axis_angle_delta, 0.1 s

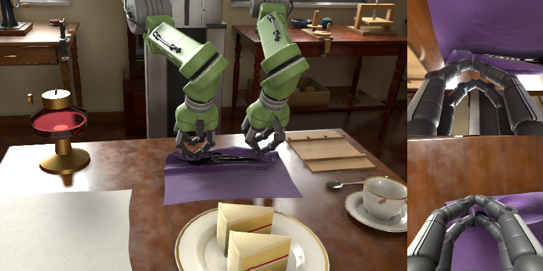R 445 -67 811, -42 1 -91, 3 100 0, 0, tips 18 -5 147, 18 5 148, -18 8 148, -18 -8 148. L 450 96 810, -42 1 -91, -3 -100 0, 0, tips 18 3 147, 18 -12 147, -18 -3 147, -18 7 148. Base. Camera 1274 -225 1247, -88 20 -43, 20 98 3

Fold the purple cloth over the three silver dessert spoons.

right position: 0.0 0.0 0.0; rotation: 0.09 -0.79 -0.61 0.1; thumb: 0.0 2.2 -1.2; index: 0.0 -3.3 -2.1; middle: 0.0 -3.2 -1.9; ring: 0.0 3.2 -1.9
left position: 0.0 0.0 0.0; rotation: -0.19 -0.94 -0.28 0.1; thumb: 0.0 -1.0 -0.5; index: 0.0 1.6 -0.7; middle: 0.0 1.5 -0.8; ring: 0.0 -1.6 -0.8
base: 0.0 0.0 0.0
